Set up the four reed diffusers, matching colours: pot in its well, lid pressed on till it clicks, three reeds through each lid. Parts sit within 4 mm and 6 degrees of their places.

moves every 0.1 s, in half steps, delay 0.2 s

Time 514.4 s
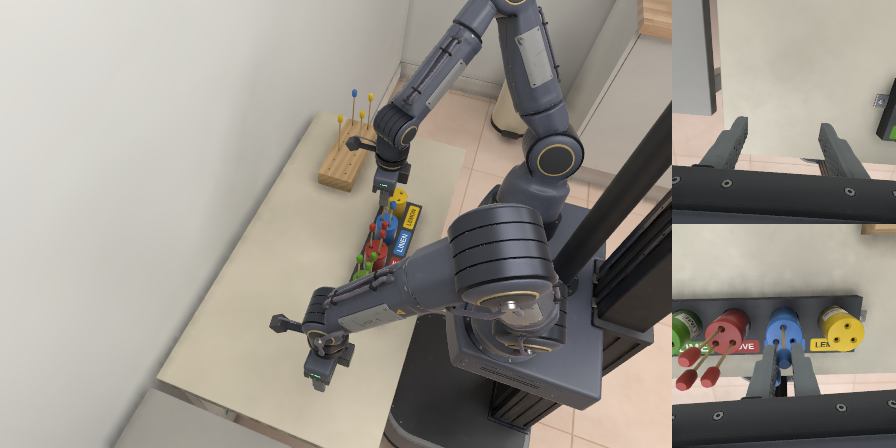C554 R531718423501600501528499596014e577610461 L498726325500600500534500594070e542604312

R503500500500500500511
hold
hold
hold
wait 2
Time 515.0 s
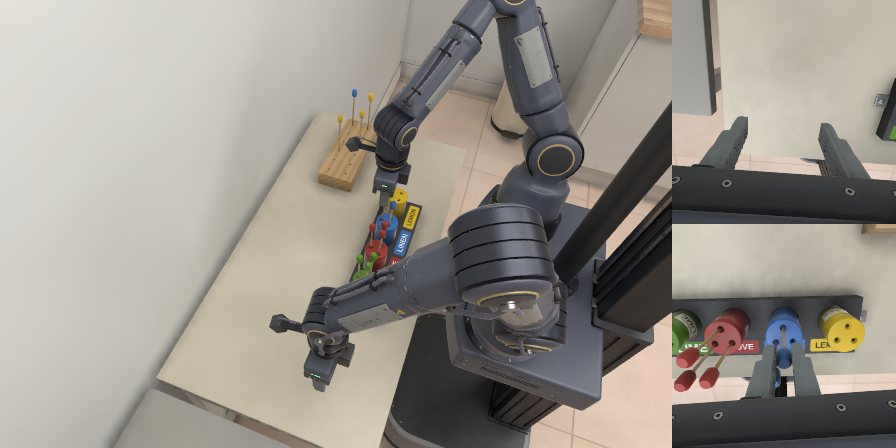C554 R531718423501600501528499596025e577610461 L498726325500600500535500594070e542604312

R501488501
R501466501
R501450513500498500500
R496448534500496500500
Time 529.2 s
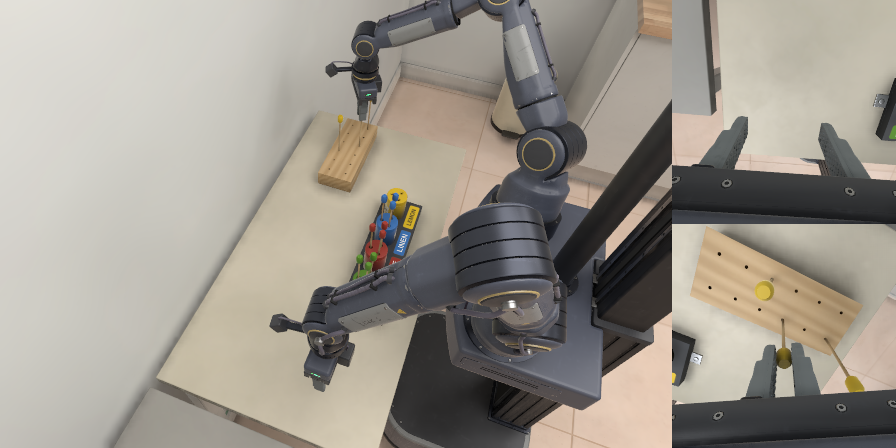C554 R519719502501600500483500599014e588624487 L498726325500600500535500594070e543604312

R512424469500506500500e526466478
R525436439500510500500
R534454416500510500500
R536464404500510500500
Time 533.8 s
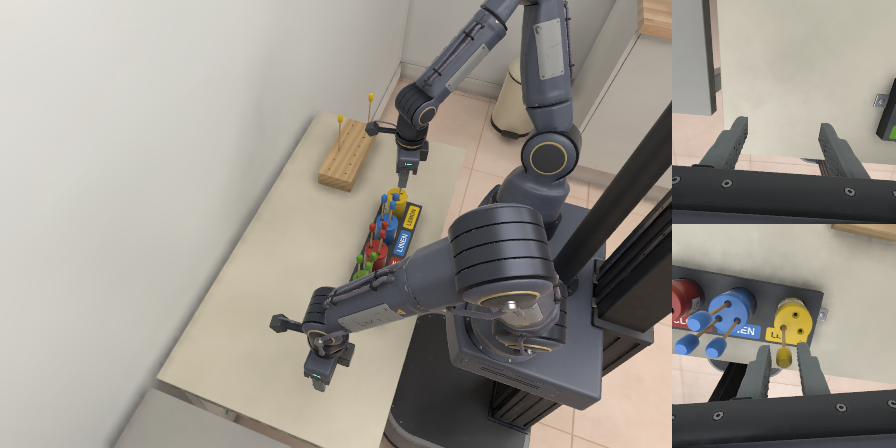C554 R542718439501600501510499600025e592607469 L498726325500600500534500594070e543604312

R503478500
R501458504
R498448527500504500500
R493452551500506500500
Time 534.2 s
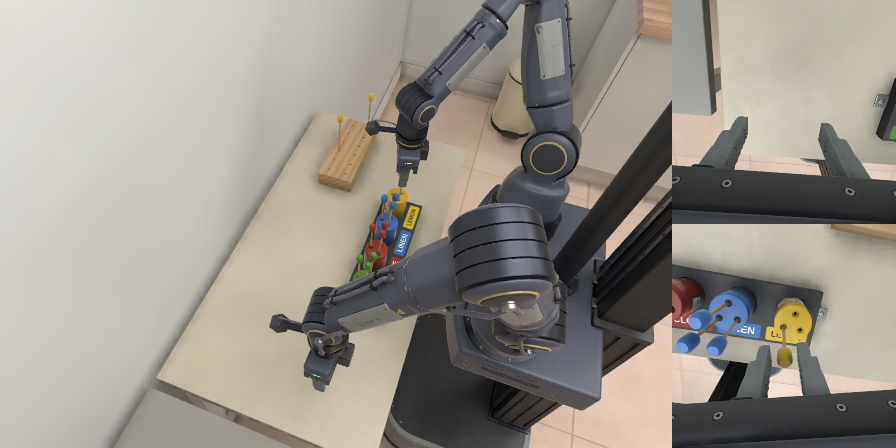C554 R542715440501600501510499600025e596605468 L498726325500600500535500594070e543604312

R486468579500508500500
R481486597500508500500
R481498605500510500500
R481502605500510500500
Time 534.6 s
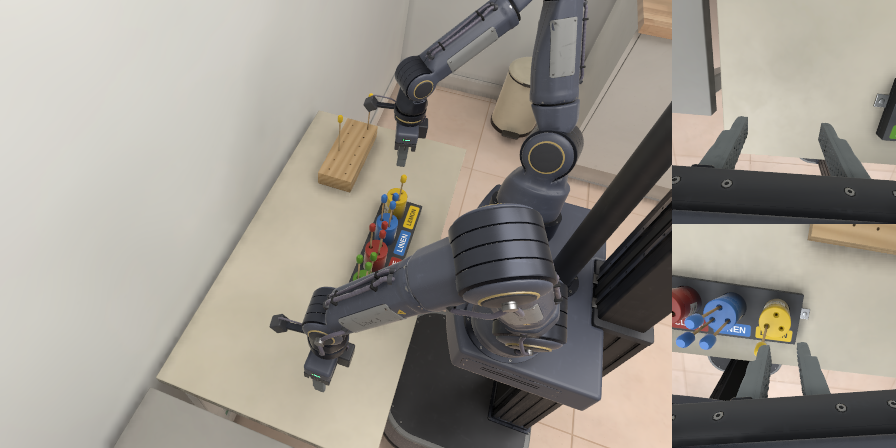C554 R540706452501600501514499599025e602604469 L499726325500600500534500594070e542604312

R481504605501510501500
R482504604501508501500
R482502604501508501500e490526534
R481502603500510500500
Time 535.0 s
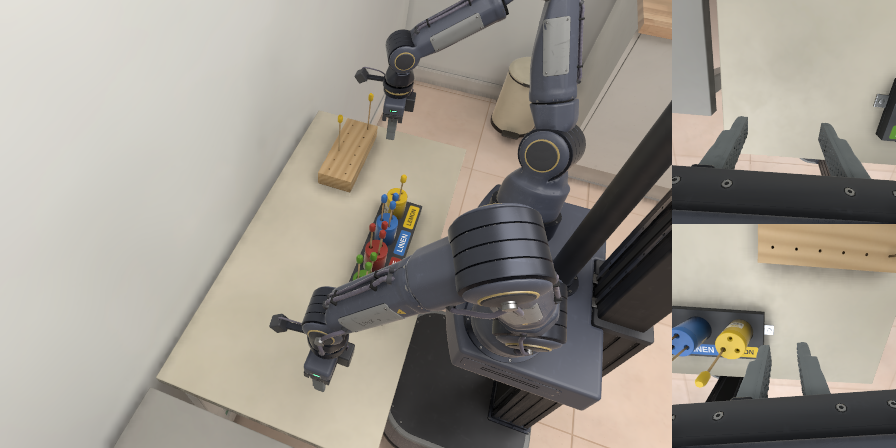C554 R535707475501600500521500598025e601608474 L498726325500600500535500594070e543604312

R480502607501510501500
R481502605501508501500
R481506605501508501500
R480512601500510500500
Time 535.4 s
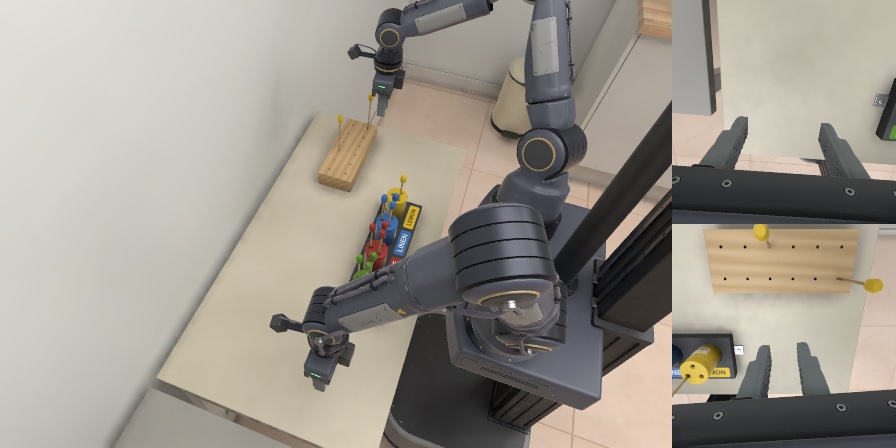C554 R531708498500600500528500596025e598615482 L498726325500600500535500594070e543604312

R485528583500510500500
R489546562501508501500
R495552532
R500546508
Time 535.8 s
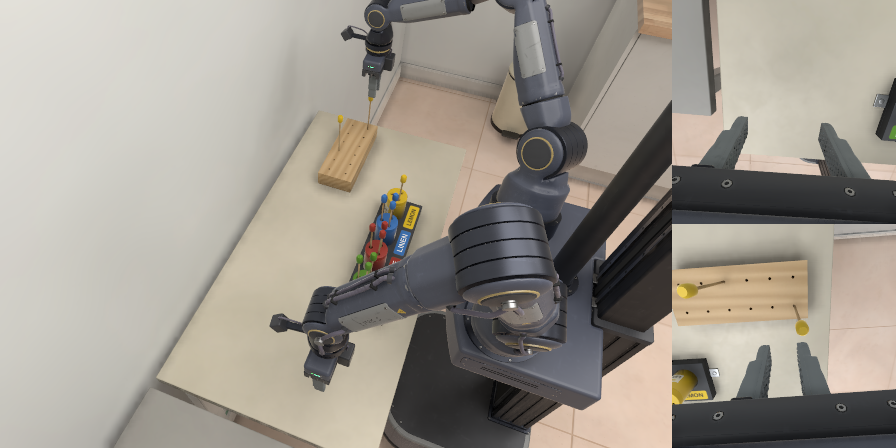C554 R527712518501600499534501594025e592624489 L498726325500600500535500594070e543604312

R501526499
hold
R500500497
hold
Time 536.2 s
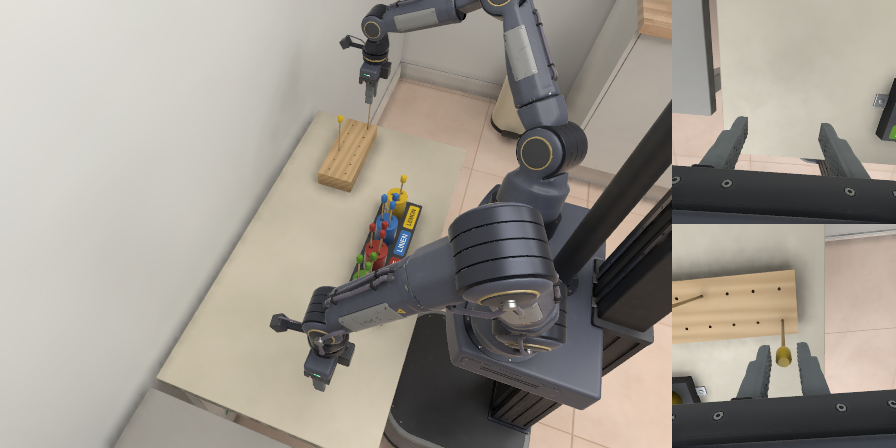C554 R526721520500600500535500594025e590627491 L499726325500600500535500594070e543604312

R501498499
hold
hold
R503496497
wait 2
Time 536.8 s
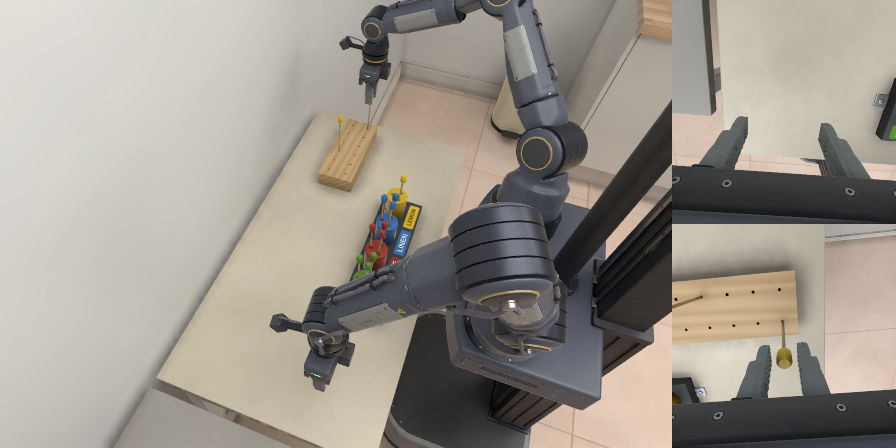C554 R526721520500600500535500594025e590627490 L498726325500600500535500594070e543604312

hold
R501498499500500500485
hold
hold
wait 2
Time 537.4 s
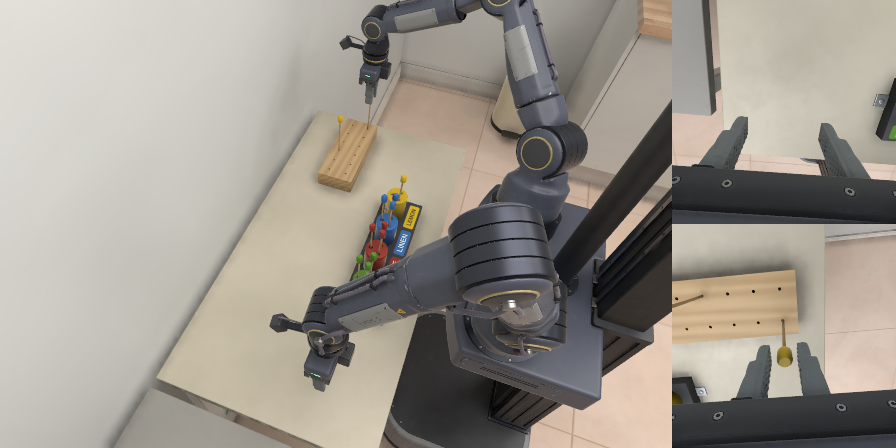C554 R526720520500600500535500594015e590627490 L498726325500600500535500594070e543604312

hold
R501488499
R501468499
R502444496e514484492
R505426490
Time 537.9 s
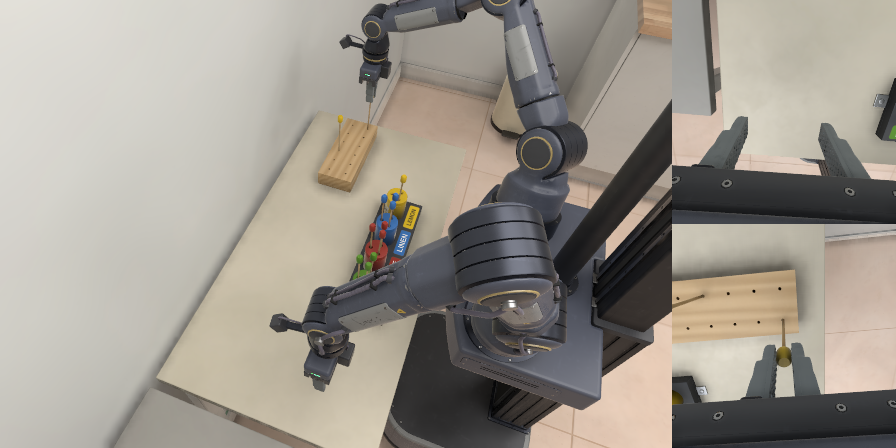C554 R526718520500600500535500594014e591626490 L498726325500600500535500594070e543604312

R508422471500498500500
R512438437
R516456411
R517468402499498499500
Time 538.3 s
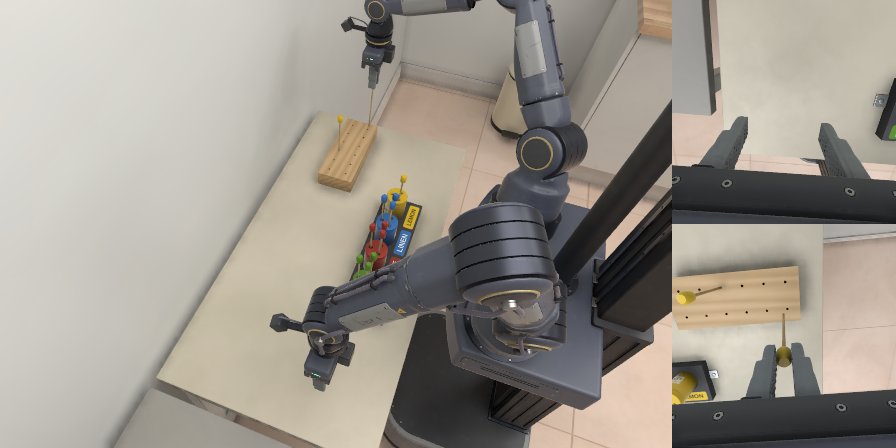C554 R527703513500600500534500594014e596618484 L499726325500600500534500594070e543604312

R519474397499496499500
R518476396
R516478397500498500500
R517478399
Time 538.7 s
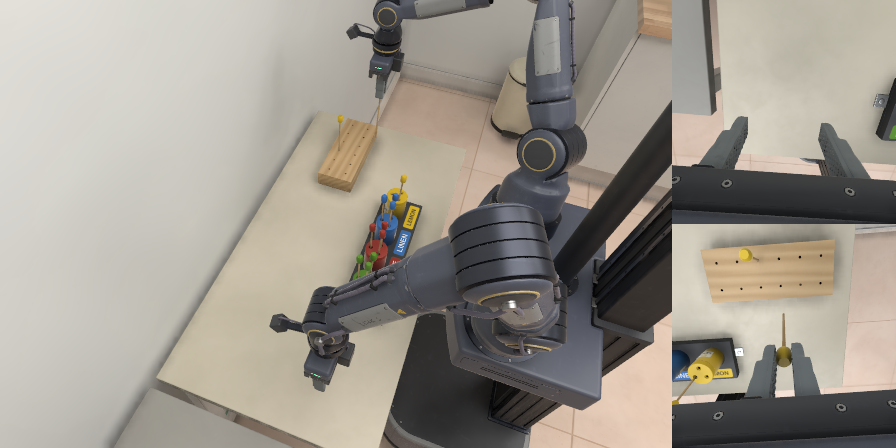C554 R531697492500600500532500595014e602609476 L498726325500600500534500594070e543604312

R519478397497496500500
R520478399
R519478400499498499500
R519478397500498500500
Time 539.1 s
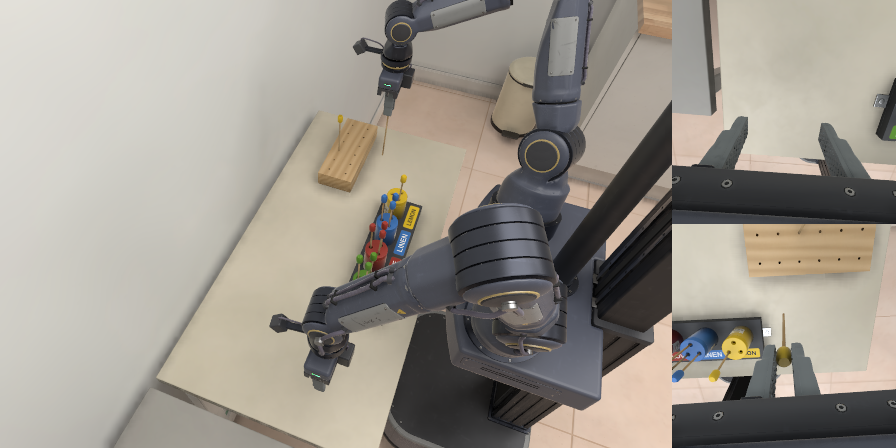C554 R534693470500600500530500595014e607603468 L498726325500600500534500594070e543604312

R517484404500498500500
R517494413499498499500
R512506434
R507522466
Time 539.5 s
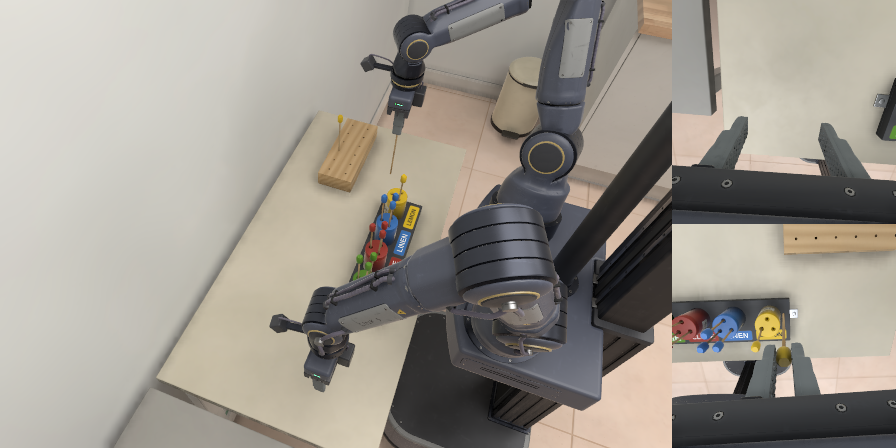C554 R538690449501600500529500596014e609601463 L499726325500600500534500594070e543604312

R502524487499498501500e487506512
R503512497
hold
hold
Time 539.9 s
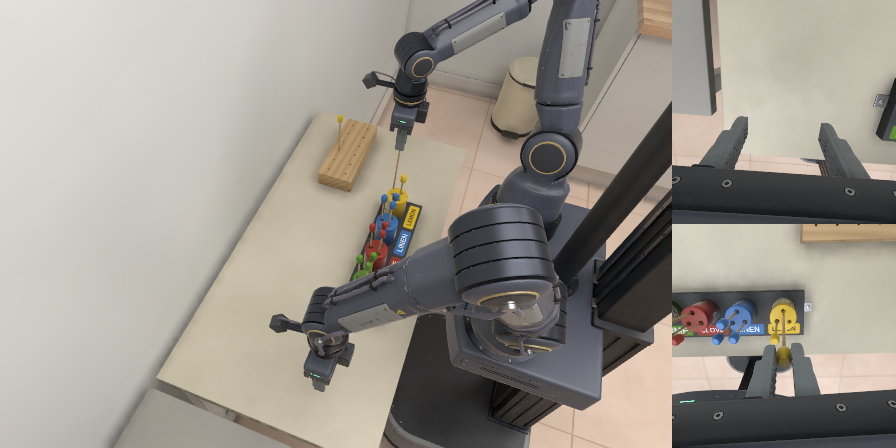C554 R538694445501600499528500596014e606601465 L498726325500600500535500594070e542604312

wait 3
R501500501
hold
hold
R503500500
hold
R503500500
R501508499
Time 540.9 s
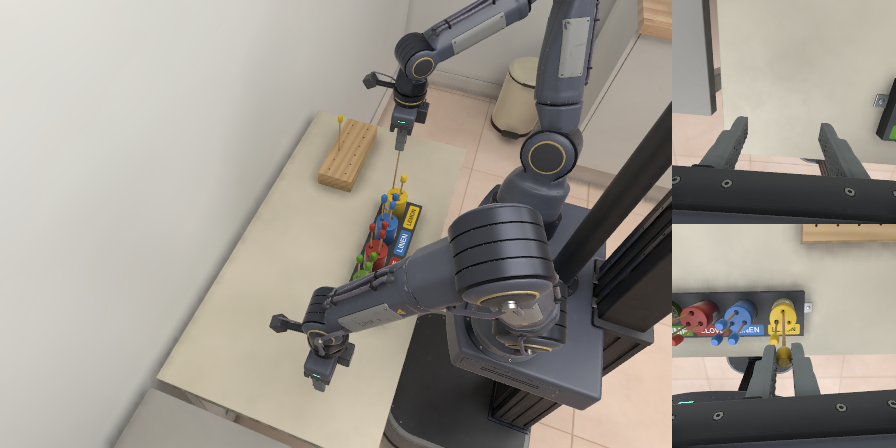C554 R538694445500600500528500596014e606601465 L498726325500600500534500594070e542604312

R502520496
R502534496501500499500
R501544499
R503558500
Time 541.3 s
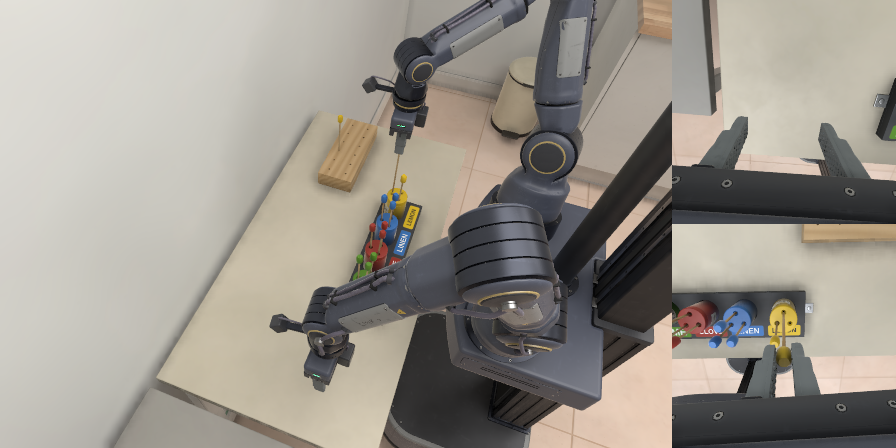C554 R538698444501600500528500596014e604602466 L498726325500600500534500594070e542604312

R503566500
R501564499
R501554499
R503538500
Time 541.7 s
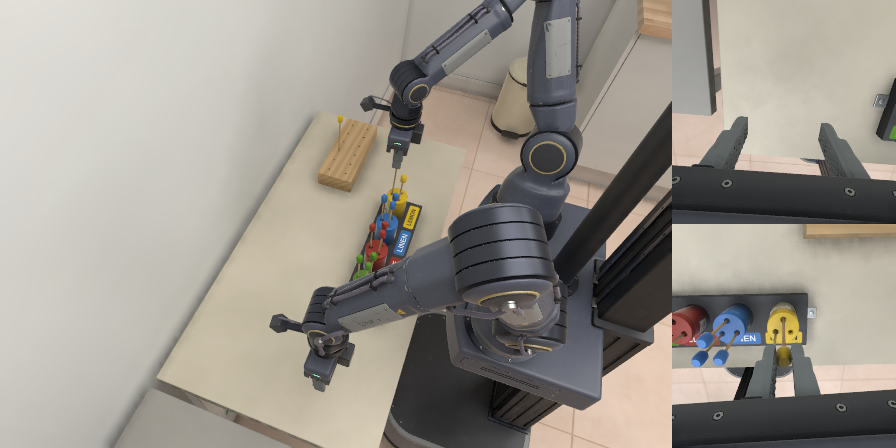C554 R538712444501600500528500596014e595606469 L498726325500600500535500594070e542604312

R503522500
R503510500
hold
hold
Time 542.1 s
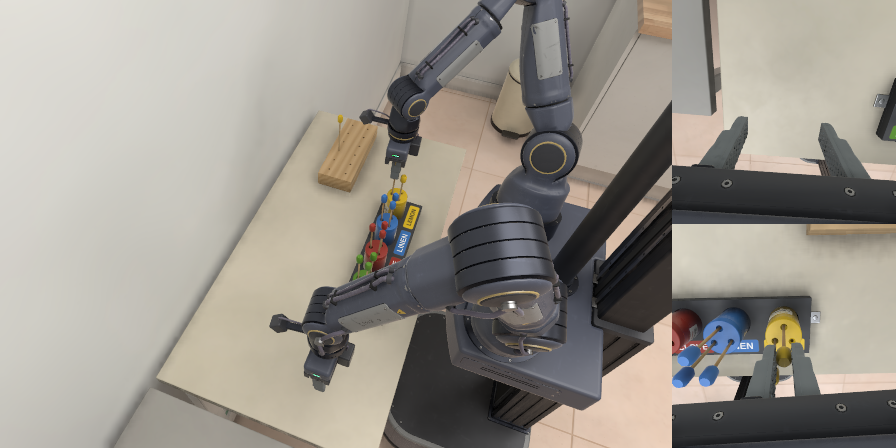C554 R538718444501600500528500596014e592608470 L498726325500600500535500594070e542604312

R500498500500500500511
hold
R503498500
hold
hold
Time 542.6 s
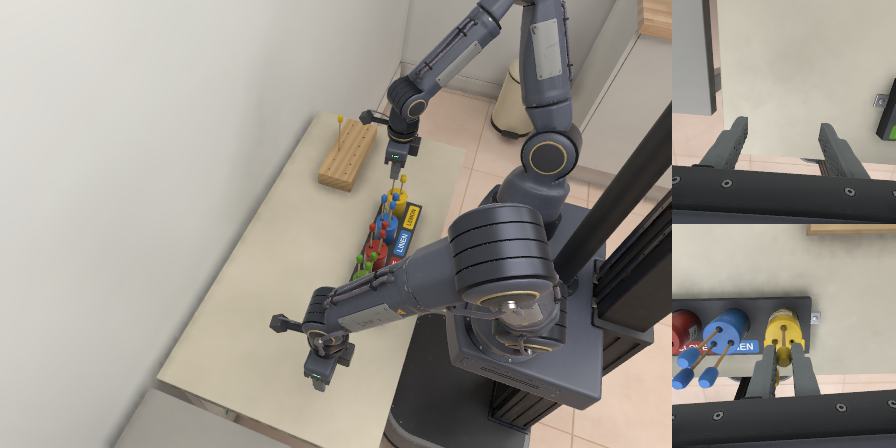C554 R538718444501600500528500596016e592608470 L498726325500600500534500594070e542604312

hold
R501496499
R501478499
R498456504500498500500
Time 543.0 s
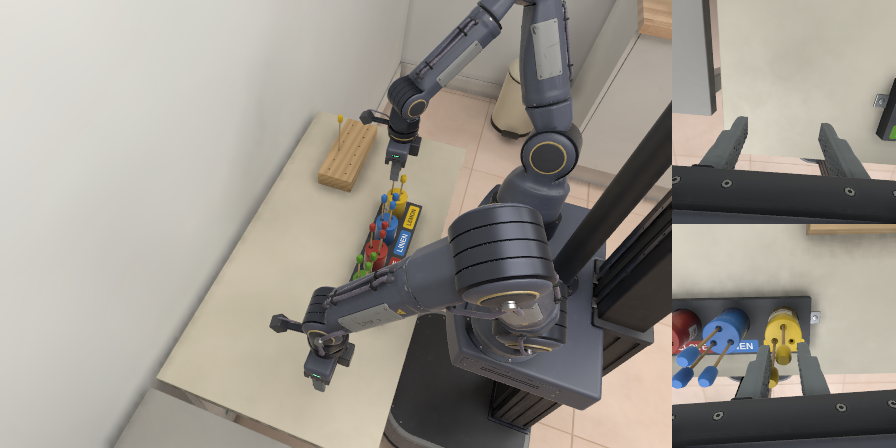C554 R538717444501600500528500596025e592608470 L498726325500600500535500594070e542604312

R488448525500494500500
R472454549500490500500
R455472569499486501500
R445490585499482501500e480528535
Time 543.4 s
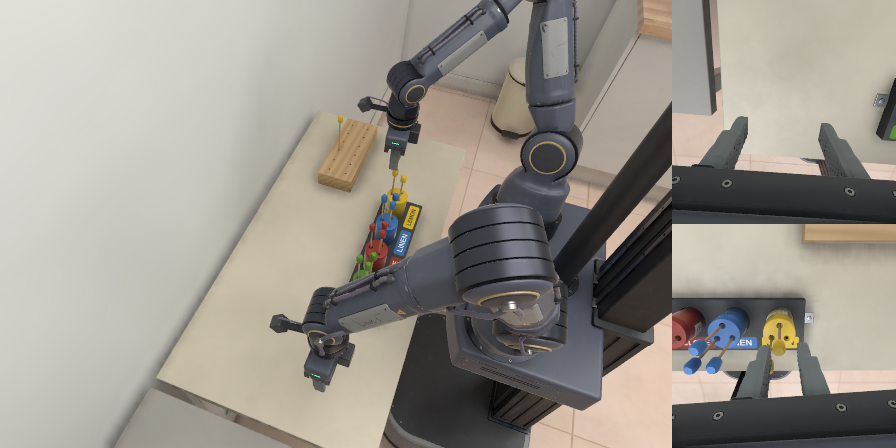C554 R535708450501600500524499597025e597606469 L499726325500600500534500594070e542604312

R440502594500482500500e469538540
R440504594501484501500e465540536
R440504591501484501500
R442504593501482501500
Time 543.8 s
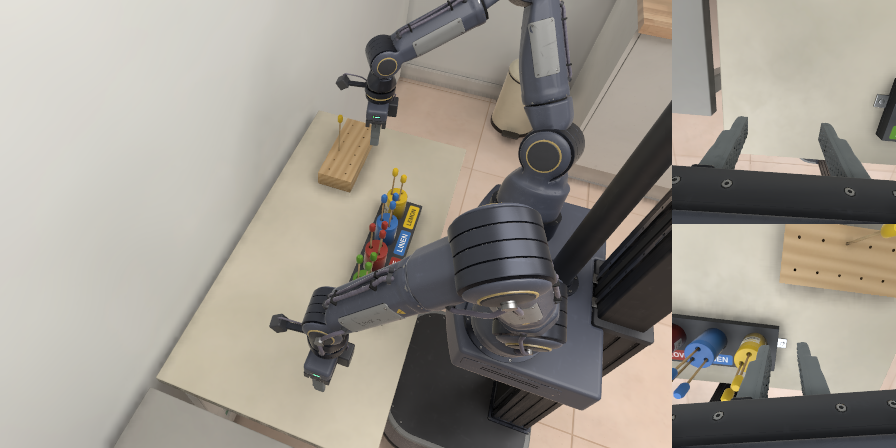C554 R522707469501600499511500599025e592613477 L498726325500600500534500594070e542604312

R440508594501482501500
R443512589501484501500
R454530573501484501500
R464546555501486501500
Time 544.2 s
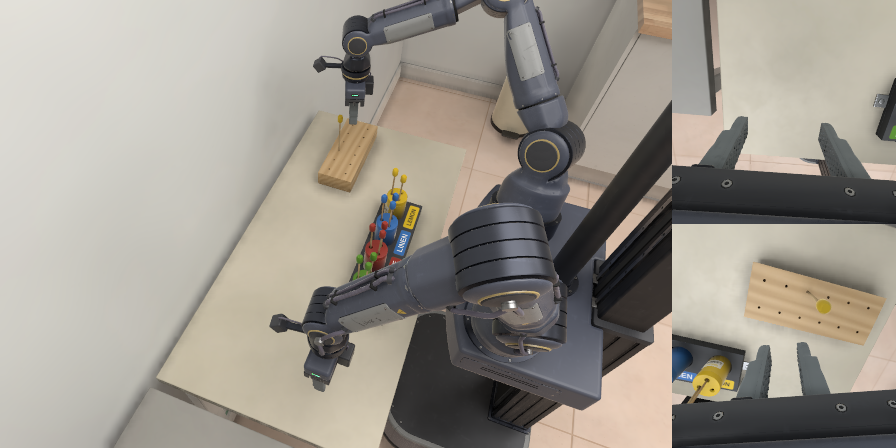C554 R509709489501600500499501600025e582623483 L498726325500600500535500594070e543604312

R479552530
R494548508501498501500
R501528499
R503510497
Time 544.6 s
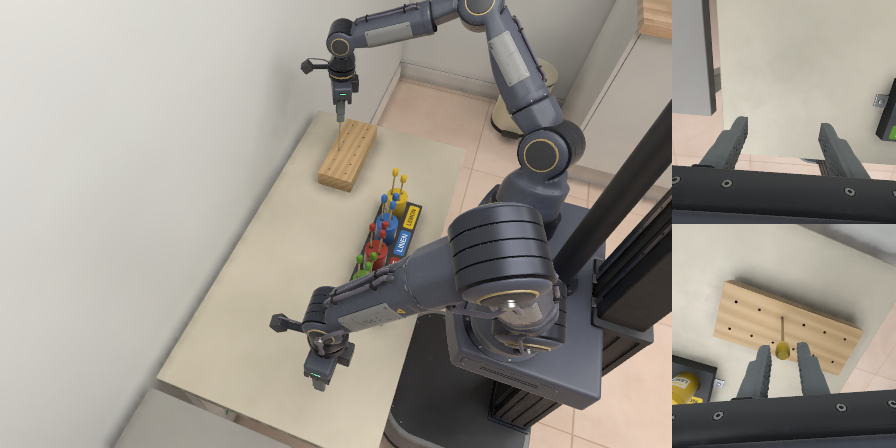C554 R504719497500600500492500600025e576632487 L498726325500600500535500594070e543604312

hold
hold
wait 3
R500498497
hold
